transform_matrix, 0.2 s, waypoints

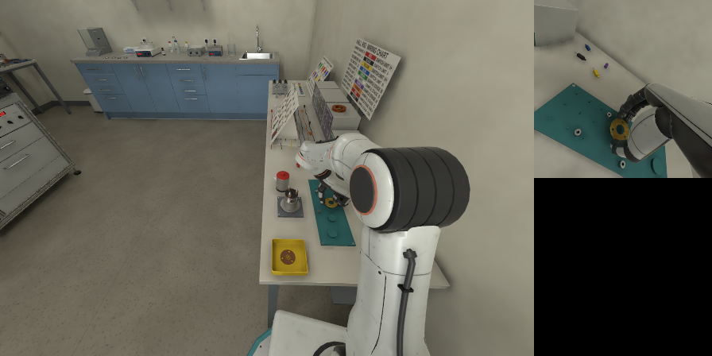R 621 27 41, 1 0 -100, 20 -98 0, 48, tips 22 30 177, 34 99 178, 9 100 178, -14 59 84, -31 58 76. Camera 23 176 682, 72 17 -68, 23 -97 0
matrix: 0.980 0.200 0.012 0.621 0.200 -0.980 0.001 0.027 0.012 0.001 -1.000 0.041; gripper: 0.048; thumb: 0.022 0.030 0.177; index: 0.034 0.099 0.178; middle: 0.009 0.100 0.178; ring: -0.014 0.059 0.084; little: -0.031 0.058 0.076

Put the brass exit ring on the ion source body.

matrix: 0.980 0.200 0.012 0.615 0.200 -0.980 0.002 0.045 0.012 0.000 -1.000 0.074; gripper: 0.033; thumb: 0.022 0.036 0.176; index: 0.033 0.096 0.177; middle: 0.009 0.098 0.178; ring: -0.015 0.060 0.084; little: -0.030 0.057 0.077
